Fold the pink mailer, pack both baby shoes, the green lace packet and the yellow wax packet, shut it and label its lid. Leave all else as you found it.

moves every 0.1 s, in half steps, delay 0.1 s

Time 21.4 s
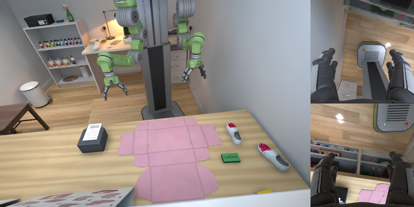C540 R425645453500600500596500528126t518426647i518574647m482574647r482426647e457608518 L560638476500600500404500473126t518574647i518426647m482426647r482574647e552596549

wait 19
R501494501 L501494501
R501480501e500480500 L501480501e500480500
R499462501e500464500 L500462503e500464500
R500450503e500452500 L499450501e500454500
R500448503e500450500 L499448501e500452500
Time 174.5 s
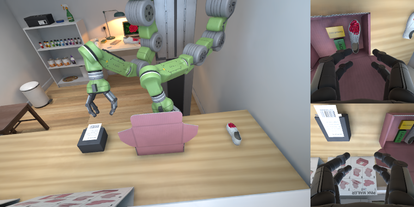C540 R437607372502593462600500507058t519463647i518537647m482536647r482463647e474593446 L511629368528595487595471492048t518532647i518468647m482468647r482532646e548573431

R503454503e499456499 L503454503e500454500
R501456501e499456499 L503456503e500454500
R501458501e500458500 L503458503e500456500
R501464501e500462500 L501464501e499460499
R503476503e501474501 L501476501e499472499
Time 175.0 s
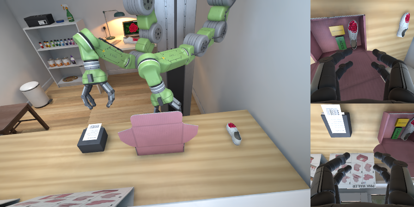C540 R437597372502593462600500507058t519463647i518537647m482536647r482463647e474583447 L511619368528595488595471492048t518532647i518468647m482468647r482532646e548562431

R503488503
hold
R501496501
hold
hold
hold
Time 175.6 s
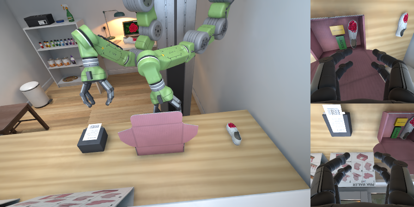C540 R437595372502593462600500507058t519463647i518537647m482536647r482463647e474581447 L511618368528595488595471492048t518532647i518468647m482468647r482532646e548561431

B494493500
B485482500
B475469500
B467461499
B463455499
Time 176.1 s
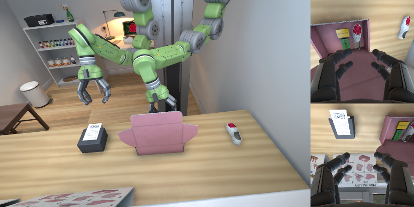C540 R427595380502593462600501507058t519463647i518537647m482536647r482463647e463581455 L501618375527595488596471492048t518532647i518468647m482468647r482532646e536561439

B463455499
B468460499
B475471499
B485483500
hold
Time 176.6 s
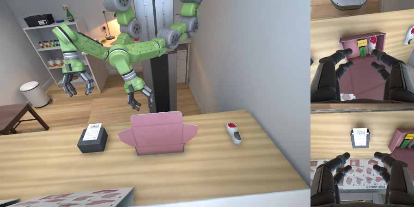C540 R405595396503592462600500506058t519463647i518537647m482536647r482463647e444581469 L479617390529595487595470492048t518532647i518468647m482468647r482532646e518561453

hold
hold
hold
hold
hold
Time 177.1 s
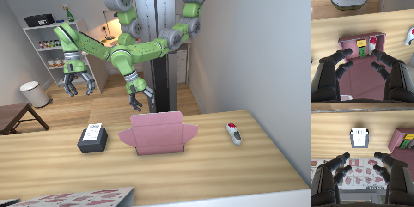C540 R407595394502593462600500506058t519463647i518537647m482536647r482463647e444581469 L481618389528595488595471492048t518532647i518468647m482468647r482532646e518561452

hold
hold
hold
hold
L536510498500500503500t500502500i500498500m500498500r500502501
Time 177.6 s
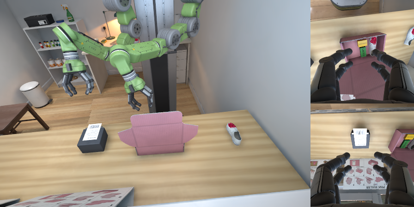C540 R407595394502593462600500506058t519463647i518537647m482536647r482463647e444581469 L481618389528595488595471492048t518532647i518468647m482468647r482532646e518561452

L571518495500500506500t500505500i500495500m500495500r500505501
L597526494501500507500r500504500
L604528493501500507500
L608530492501500507500
L607530490501500507500r500501500
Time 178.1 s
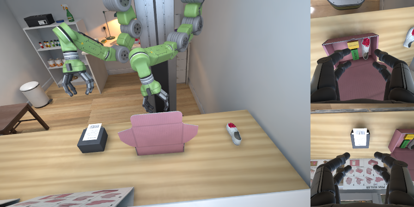C540 R407595395502593462600500506058t519463647i518537647m482536647r482463647e444581469 L503624387522597488597477491057t518536647i518464647m482463647r482536647e533569458

L605530489500500506500
L604532490500500506500
L605530492498500507500
L605530492500500508500
L607530490501500507500
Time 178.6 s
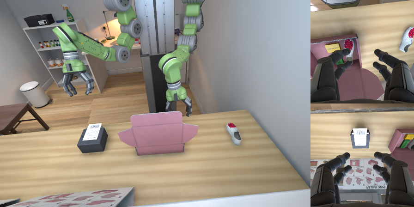C540 R407595395502593462600500506058t519463647i518537647m482536647r482463647e444581469 L530633384515598489598484491057t518537647i518463647m482463647r482537647e545575465

L607530490500500506500
L607528490500500506500
L605524489500500506500
L606518486500500506500
L607512485498500507500
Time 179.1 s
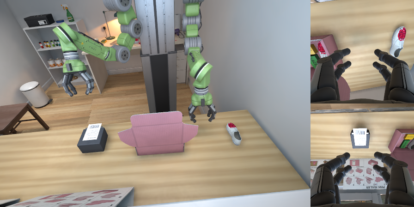C540 R407595395502593462600500506058t519463647i518537647m482536647r482463647e444581469 L557639381509599489599491491057t518537647i518463647m482463647r482537647e553578465

L609508483498500507500
L609504483500500506500
L607502482501500507500
L606504483501500507500
L600512483500500506500
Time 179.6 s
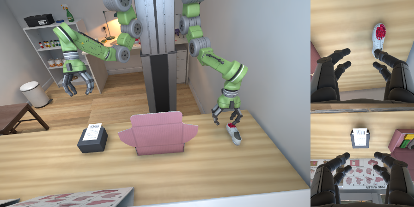C540 R407595395502593462600500506058t519463647i518537647m482536647r482463647e444581469 L584641376501599490600498491057t518537647i518463647m482463647r482537647e562577457

L586522485500500503500
L553534493499498501500
L521542500
L501530501500500500500
L499510501
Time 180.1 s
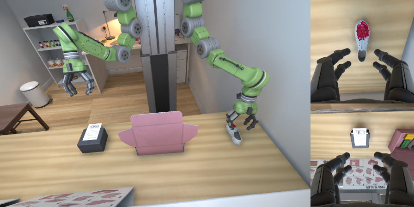C540 R407595395502593462600500506058t519463647i518537647m482536647r482463647e444581469 L597650374498599490600501491057t518537647i518463647m482463647r482537647e568577451

hold
hold
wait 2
L499498501
L497498500
hold
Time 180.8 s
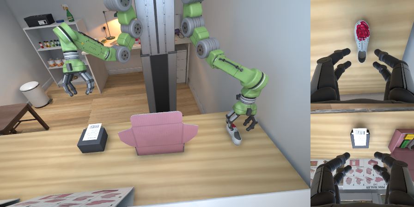C540 R407595395502593462600500506058t519463647i518537647m482536647r482463647e444581469 L596650374499599490600501491057t518537647i518463647m482463647r482537647e568577451

hold
hold
L496530501500498500500t500495500i500505500m500505500r500495500
L493560498
L494568500500498500500t500495500i500505500m500505500r500495500
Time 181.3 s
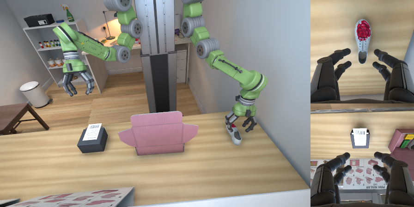C540 R407595395502593462600500506058t519463647i518537647m482536647r482463647e444581469 L595656374499600490600501492051t518533647i518466647m482466647r482534647e568578450

L497552497t500496499i500506499m500506499r500494499
L499530499t500499500i500501500m500502500r500498500
hold
Lm500499500
hold
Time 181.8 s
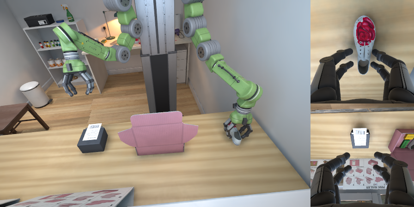C540 R407595395502593462600500506058t519463647i518537647m482536647r482463647e444581469 L595663373499599490600501492046t518531647i518469647m482469647r482530647e569579448

Lt500497500i500503500m500503500r500497500
L500502503t500495500i500505500m500505500r500495500
Lt500495500i500505500m500505500r500495500
Lt500501500i500505500m500505500r500495500
Lt500502500i500505500m500505500r500495500
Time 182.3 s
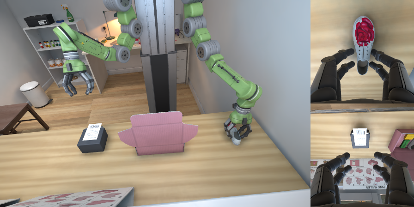C540 R407595395502593462600500506058t519463647i518537647m482536647r482463647e444581469 L595663373499599490600500492037t518527647i518474647m482474647r482525647e569579448

Li500505500m500505500r500495500
Li500505500m500505500r500495500
Li500505500m500501500r500499500
Lt500497500i500504499m500504499r500495499
Lt500491498i500511496m500512496r500487496
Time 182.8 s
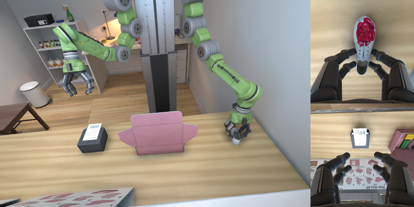C540 R407595395502593462600500506058t519463647i518537647m482536647r482463647e444581469 L595663373499599490600501492033t518529647i518479647m482478647r482523647e569579448

Lt500486496i500518493m500519493r500480493
Lt500486496i500519492m500520492r500479492
Lt500488496
Li500517493
L500494500
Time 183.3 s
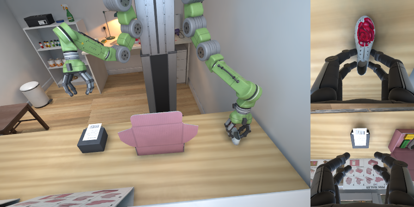C540 R407595395502593462600500506058t519463647i518537647m482536647r482463647e444581469 L595663373499599490600501492026t518524646i518482645m482481646r482520646e569579448

L500474500i500516494
L499446501
L497416503e492494515
L488400505500496500500
L461406511500492500500
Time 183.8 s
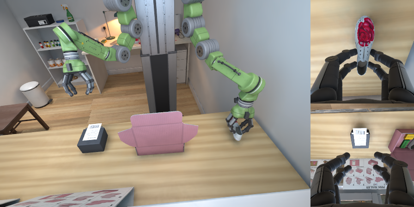C540 R407595395502593462600500506058t519463647i518537647m482536647r482463647e444581469 L594648373499599489600500493026t518524646i518482645m482481646r482520646e567578451

L431424516500486500500
L407454522501482501500
L392476524501478501500
L387490526501478501500
L388492525501478501500
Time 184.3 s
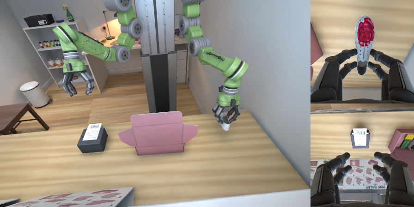C540 R407595395502593462600500506058t519463647i518537647m482536647r482463647e444581469 L571637378501599489600500509026t518524646i518482645m482481646r482520646e558577461

L402494523501480501500
L418494520501482501500
L451496512
L481500506
hold
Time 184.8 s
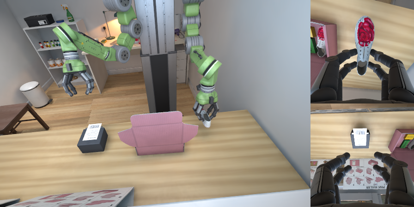C540 R407595395502593462600500506058t519463647i518537647m482536647r482463647e444581469 L554636382502599490598500521026t518524646i518482645m482481646r482520646e553577465

L501500501
L496498501
L466498495500500503500
L434498489498500507500
L413498484498500507500
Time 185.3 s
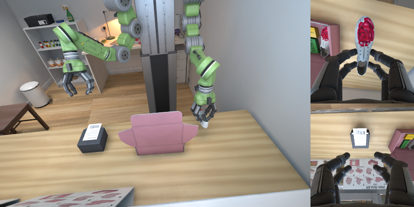C540 R407595395502593462600500506058t519463647i518537647m482536647r482463647e444581469 L548636380500599490598502521026t518524646i518482645m482481646r482520646e552576464

L406500482497500508500
L403500482497500508500
L403500482498500510500
L403498482498502510500
L405498484498502510500
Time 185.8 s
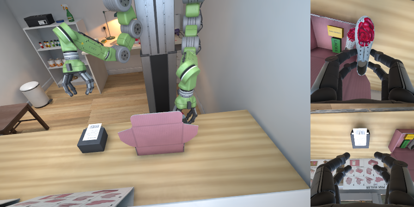C540 R407595395502593462600500506058t519463647i518537647m482536647r482463647e444581469 L523637375493599488597509520026t518524646i518482645m482481646r482520646e545574458

L405498484498502510500
L405498484498500510500
L405498484498500510500
L405498484498500510500
L406500482498502510500
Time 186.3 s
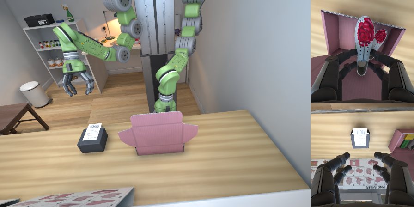C540 R407595395502593462600500506058t519463647i518537647m482536647r482463647e444581469 L497637370486598487597516520026t518524646i518482645m482481646r482520646e536571449

L410510484497502508500
L438540488
L466570493498500504500
L492586497
L501582499
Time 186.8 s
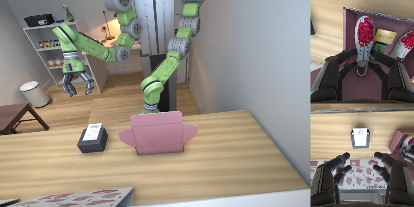C540 R407595395502593462600500506058t519463647i518537647m482536647r482463647e444581469 L483649367482597487596520519026t518524646i518482645m482481646r482520646e529571442

L506566500
L506548500
L506528497
L503512495t500492497i500512496m500513495r500485494
Lt500497499i500504499m500505499r500495499
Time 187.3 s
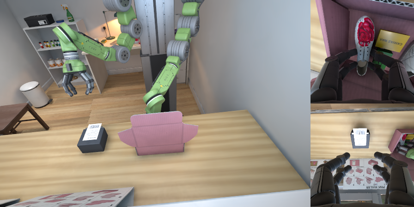C540 R407595395502593462600500506058t519463647i518537647m482536647r482463647e444581469 L483660366482597486596521519026t518524646i518482645m482481646r482520646e528572439

Lt500501500i500499500m500499500r500501500
L504498502t500501500i500499500m500499500r500501500
Lt500502500i500499500m500499500r500501500
Lt500502500i500498500m500498500r500502500
Lt500505500i500493500m500493500r500507500
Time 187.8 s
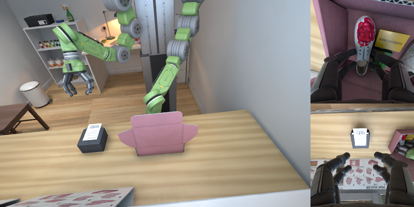C540 R407595395502593462600500506058t519463647i518537647m482536647r482463647e444581469 L483660366482597486596521519032t518528646i518479646m482478646r482523647e528572439

Lt500507500i500489500m500489500r500510500
Lt500504500m500491500r500508500
Lt500500501m500495500r500504500
hold
hold
hold
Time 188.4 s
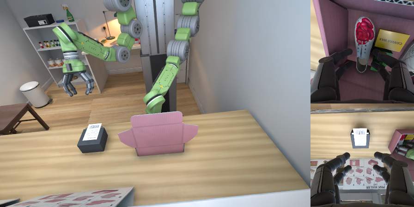C540 R407595395502593462600500506058t519463647i518537647m482536647r482463647e444581469 L483660366482597486596521519047t518531647i518468647m482468646r482532647e528572439

Li500500501
hold
Lt500501500
hold
hold
L503498503
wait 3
R533508489503478506500t500506500i500494500m500494500r500506500e507496499 L501462501e499500499
R566520475506456513500t500511500i500489500m500489500r500511500 L504424502500502500500
R588526467509442516500t500512500i500488500m500488500r500512500 L517398504497512497500
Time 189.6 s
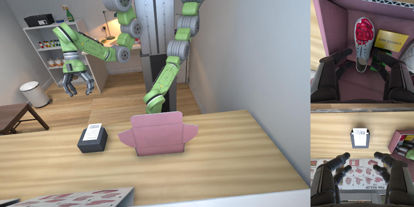C540 R411597393503593464599503516052t519466647i518534647m482534647r482466647e446581469 L483656365482597486596521519048t518532647i518468647m482468646r482532647e529572441

R594526464510438518500m500492500 L535400512497526494500
R594526461510436518500t500508498i500490498m500490498r500510498e515500478 L555410513496542490500e512494511
R593528463510436518500t500503500i500498500m500498500r500502500 L571432517497556484500t500497500i500503500m500502501r500497500
R593528463509436516500t500504499i500496499m500495499r500505499 L580446520495564483500t500491500i500506500m500508501r500491500
R593528463508436517500t500511496i500485495m500485495r500515495 L581452521495566483500t500489500m500511500r500490500
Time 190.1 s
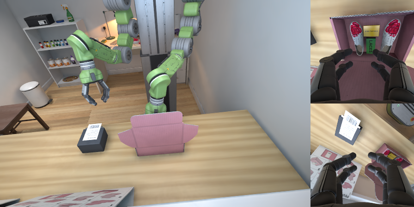C540 R434604383505597476574513566027t519479646i518522646m482521646r482478646e449582462 L495634368486598488598513486045t518531647i518470647m482469647r482530647e536572448

R593528463508436517500t500502500i500497500m500497500r500503500 L580452520495566483500t500494500i500506500m500506500r500495500
R591526458509438516500t500497502i500503502m500504502r500497502 L582454520495566483500t500496500i500506500m500505500r500496500
R581518443506438516500m500508503r500492503 L582454520495568483500t500497499i500505499m500504499r500496499
R566508424502440514500 L581454521495568483500t500493498i500509497m500510497r500490497
R542496412498450510500t500499500 L580452520495566483500t501500500i500501500m500501500r500499500
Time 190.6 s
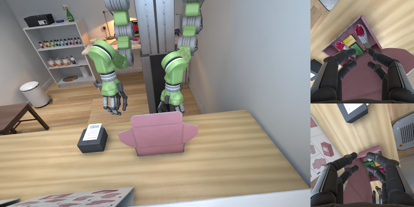C540 R456611371501599485524514596024t519480647i518520647m482520646r482480647e455581448 L515623373493599489575498433026t518520646i518478646m482479646r482521646e543572454

R519488408497462505500 L579454513494566481500t500502501
R506484420496472504500 L571456493494566481500
R502486439494480503500 L560458468495564483500
R499492469496490501500 L539466436496554487500
R496496490 L519476416495542491500
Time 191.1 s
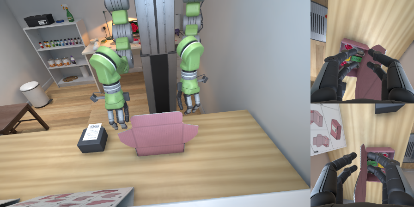C540 R461609351500599484495516599026t519479647i518521647m482521646r482479647e457575433 L533612370500599486526486404026t518521647i518479647m482480647r482520646e546571450

R497498500 L507484421495530494500
L503486441496520496500
L502490469497510497500
hold
L501500501
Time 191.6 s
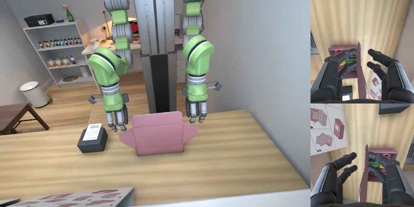C540 R460609350501599483495517598026t519479647i518521647m482521646r482479647e457576433 L535609354501599484505484401026t518521647i518479647m482480647r482520646e545567439

L500498503
hold
hold
L499500501
L499500501
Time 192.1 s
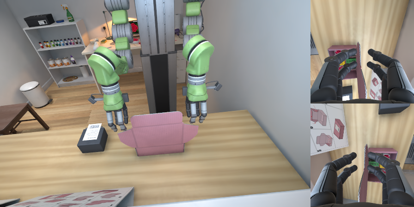C540 R460609350501599483495517598026t519479647i518521647m482521646r482479647e457576433 L535609355501599483505483402026t518521647i518479647m482480647r482520646e545567439

hold
hold
R501526504504500499500t500502500i500498500m500498500r500502500 L497528503504500502500t500499500i500501500m500501500
R501556504510500499500t500504499i500494499m500495499r500505499 L497558503510500502500t500495498i500506498m500506498r500495498
R501568504511500501500t500501500i500498500m500499500r500502500 L497570503511502501500t500498500i500502500m500501500r500499500
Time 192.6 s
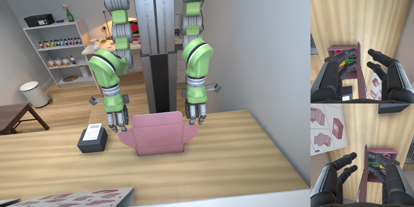C540 R460614351501599487495513599022t519481647i518519647m482519646r482481646e456576433 L534615355500599487505487401023t518519647i518480646m482481646r482520646e545568438

R500558503510502502500t500504498i500494498m500495498r500506498e503510492 L499558501511498501500t500496498i500506498m500506498r500494498
R502534509508516500500t500501500i500499500m500499500r500501500e502506490 L497534505510486502500t500500501i500500501m500500501r500500501
R503512516509532498500t500503499i500494499m500495499r500505499 L496510514507468502500t500498499i500503499m500503499r500498499
R505496520503550497500t500510497i500485494m500486495r500514495 L495496521503450503500t500491497i500513495m500513495r500488496
R506498527499562496500t500502501i500498501m500498501r500502501 L493498528498438504500t500497501i500503501m500503501r500497501
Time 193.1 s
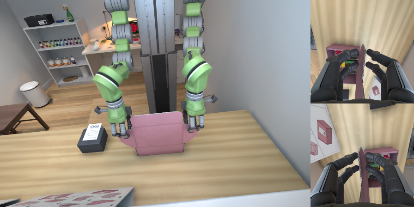C540 R461623353500600494516506599009t519486645i518511645m482512644r482488645e457578432 L533623356500600494525494403012t518515645i518487645m482487645r482514645e545568437

R508498530497570494500t500501501i500500502m500500502r500501502 L491498529497430505500t500498501i500501502m500501502
R513498529497574494500t500503499i500498500m500495499r500503500 L487498528497424505500t500505501i500499503m500494502r500501503
R516500526497578494500t500515493i500482491m500479490r500518491 L485502525498422507500t500497499i500502500m500503499r500498500
R519502524499580493500t500524487i500471481m500468480r500529481 L482502522498422507500t500485494i500515493m500518492r500484493
R520500520499580493500i500477485m500471482r500523485 L478502520498422507500t500475489i500526485m500530485r500473485
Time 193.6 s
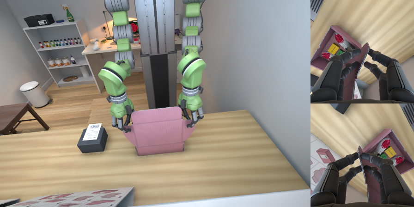C540 R464623359500600492573506568000t519489645i518502642m482509645r482496643e458580440 L530623363500600492579495439007t518516647i518492645m482487646r482509645e544569444

R522500518499578493500t500519490i500480487r500522486 L475500517498422507500t500474487i500528482m500534480r500472482
R523500517496574493500i500480488 L477500513498424507500t500480489i500522486m500529482r500477485
R523500514496570493500 L477500510498430507500t500481490i500521487m500527484
R524500508498562491500m500474484 L478498506498440507500t500482491i500520488m500526485r500478487
R522500507496552493500 L481500506495448507500m500525486
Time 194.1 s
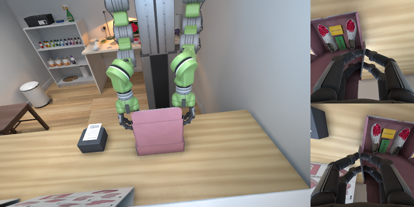C540 R469623363500599490599501511000t519489644i518502642m482508644r482494643e459579444 L524624366501600490600499498000t519510645i518497642m482493644r482506643e542568446

R515506519483536493500e499528541 L483506518483462505500t500483491m500524486e497498505
R508512533469522493500e497526538 L488512532470476503500t500484492i500519489m500523487r500479488e510542580
R503518543462510494500 L493518544462490502500m500522488
R500522545459502496500 L495522545460498501500
R501526543458498498500 L496524541460502498500t500485492i500518489m500521488r500478487
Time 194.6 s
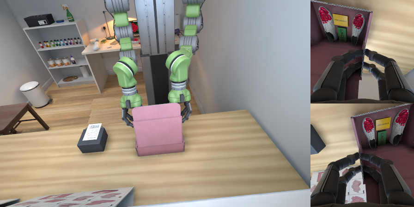C540 R470627369501595467600496491000t519489644i518502642m482507644r482494643e457588463 L522627372502594467598504518000t519510645i518497642m482493645r482506643e545577465

R500528535459496499500 L498528537460504498500
R500532533459496499500 L498532531460504498500
R500532533460496501500 L498534531460504498500
R500534530459496502500 L500536530461504495500
R498536528459494502500 L500538527461504495500
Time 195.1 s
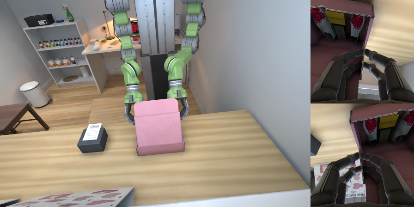C540 R470634377502578438600493495000t519489644i518502642m482507644r482494643e453594490 L522634379504578437599507514000t519510645i518497642m482493645r482506643e553585488

R499538525457494503500 L500538524461504495500
R497538524457496503500 L500540524461504495500
R497540521459496505500 L500542521461504492500
R498538518461494505500t500514493i500485492m500481489r500519490 L500542518464506492500t500488495i500515492m500517491r500483491
R501526513473494503500t500505498i500494498m500493497r500507497 L499528511476506494500t500496498i500505497m500506497r500494497
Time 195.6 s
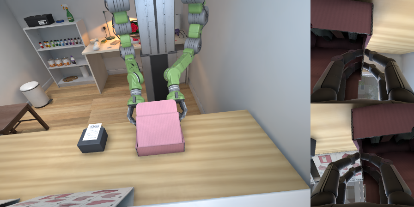C540 R469643381503553415600495501000t519490644i518503642m482507644r482494643e448593507 L522643384505553415599505509000t519510645i518496643m482493645r482506643e560590499

Rt500499500i500499500m500501500r500499500 L500514506t500501500i500501500m500499500r500501500
Rt500498500i500500499 Lt500502500i500499500
Rt500498500i500501500m500502500r500500499 Lt500502500i500499500m500498500r500501500
Rt500498500i500502500m500503500r500499500 Lt500502500i500498500m500498500r500501500
Rm500502500r500500499 Lt500503500i500497500m500497500r500502500
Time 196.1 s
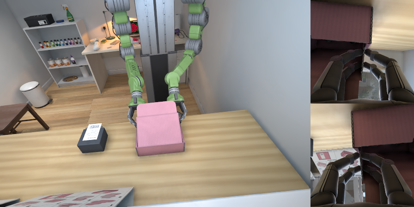C540 R469644382505548413600495502003t519486645i518505642m482509644r482490644e447593508 L522644384504549413600505507003t519513645i518494643m482491645r482509644e561591500

Lt500501500
Rt500501500
hold
R500496506 L500494506t500501501i500495502m500496501r500503501
R500478527503500503500 L500476530501500499500t500503501i500493502m500495501r500505502
R500458551504496507500 L506454551509502495500i500493502m500495501r500506502
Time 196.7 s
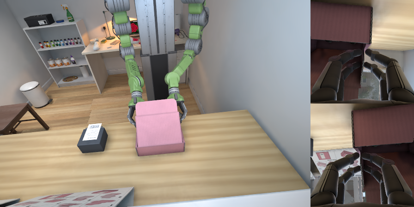C540 R469644382504549413600495502003t519487645i518506643m482510644r482490643e447593510 L522644385504549413600505507009t519515646i518490644m482487645r482512644e562590501

R508442563505488520500 L530446546529504493500t500502501i500495502
R515438562504480534500 L556448520550506490500t500498501i500499502m500501501r500499501
R523442544500474545500t500498501i500507502m500505501r500496502 L567460485563508492500t500498499i500503499m500504499r500496499
R525452528499470550500t500497501i500509503m500506502r500494503 L568476455565512498500t500489496i500515494m500516494r500484494
R529458517499468552500t499496501i500509503m500506502r500493503 L555494424560512508500t500498500i500502500m500501500r500499500
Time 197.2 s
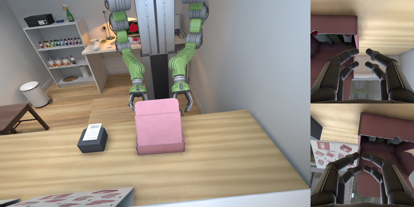C540 R473630396504552415596522517007t519486645i518509644m482512645r482489644e436586518 L533633391504576435600497503012t519515646i518486646m482486646r482513646e557582500

R532460512499468552500i500506502 L541508402553512517500t500493498i500508497m500508497r500492497
R536460510500468551500i500504501m500502501r500497501 L521518392538510528500t500504502i500493503m500494503r500507503
R541456506500468551500t500499501 L504524391524508535500
R548450503499466552500m500501500 L494530392515506538500m500494503
R555446496499466552500r500499500 L486532394513504539500
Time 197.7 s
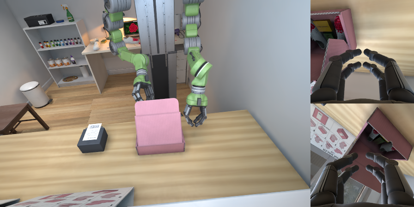C540 R481619399504553416568561542019t518482646i518517646m482517647r482483646e430586511 L539638366481592466598519494009t519513646i518487646m482488646r482512646e553579461

R560444489500468551500 L471538402513506539500i500499501
R565442485502468550500 L452542414509508537500
R563444484502468550500 L432544440504508534500
R560444483500468548500 L420542465500508530500
R552452489499472541500 L423538483497506524500
